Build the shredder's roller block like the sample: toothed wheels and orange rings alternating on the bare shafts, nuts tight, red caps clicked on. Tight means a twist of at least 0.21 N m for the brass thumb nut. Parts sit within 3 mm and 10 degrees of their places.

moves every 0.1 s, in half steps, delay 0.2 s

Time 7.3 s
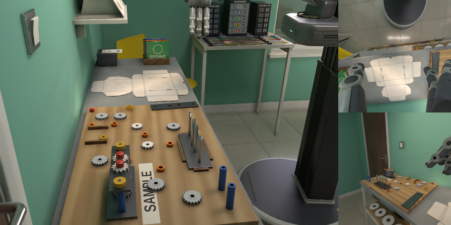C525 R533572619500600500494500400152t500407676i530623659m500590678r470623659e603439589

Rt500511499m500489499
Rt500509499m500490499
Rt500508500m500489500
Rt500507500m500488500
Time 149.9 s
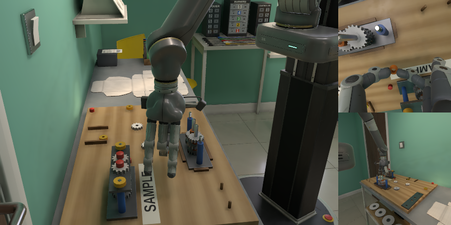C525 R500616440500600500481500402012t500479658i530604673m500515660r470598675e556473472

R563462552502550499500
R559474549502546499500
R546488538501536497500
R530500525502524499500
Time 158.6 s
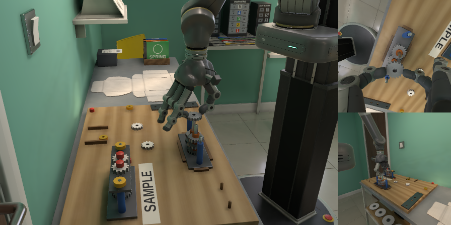C525 R519605466500600500412500453038t500469658i530607671m500530660r470594677e573454479

R500498504500510500500
R502500503500508500500
R501506502
R500514500500502500500
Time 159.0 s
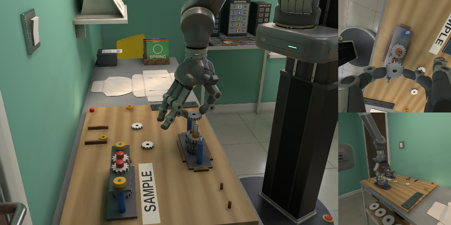C525 R519605467500600500408500460038t500469658i530607671m500530660r470594677e574454479

R499518498
R500520500
R501530502
R500536500
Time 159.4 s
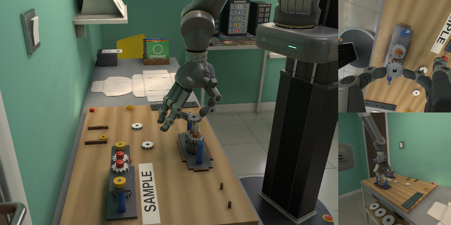C525 R519608467500600500407500462038t500469658i530607671m500530660r470594677e573456478

R500532500
R500520500
R500508500
hold
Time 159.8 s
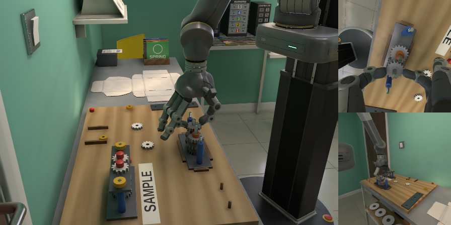C525 R519615467500600500407500462038t500469658i530607671m500530660r470594677e568460476

hold
Rt500507496i500501499m500490497
Rt500502499i500501500m500496499
R500498500t500499500m500501500
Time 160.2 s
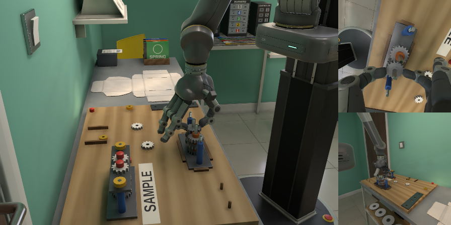C525 R519616467500600500407500462038t500469658i530607671m500530660r470594677e567461476

R500496500t500497500i500501499m500502500
R498484501t500496500m500504499
R498470505500498500500t500495500i500505497m500504500r500509496
R497468527500488500500i500512492r500519490
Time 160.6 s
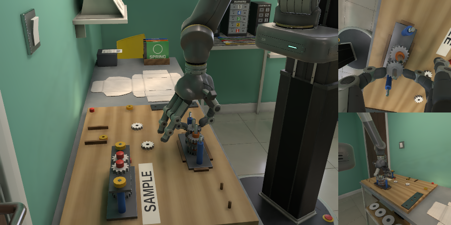C525 R519615467500600500407500462039t500468658i530606671m500530660r470594677e568461476

R493476550500474500500i500512491r500519489
R485492577500462500500i500507495m500501500r500515490
R483506597502454499500i500505496r500512491
R482516604502450499500i500505496r500510492e442496564
